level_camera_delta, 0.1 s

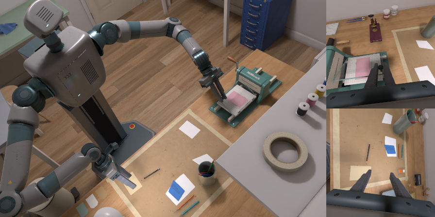R -360 1139 407, 43 88 -19, 46 -40 -79, 70. L 129 1145 840, 38 81 -44, -75 0 -66, 18. Base. Camera 1276, -14 81 57, 98 17 0

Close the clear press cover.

R500500500 L487529515498500499497 B500500500
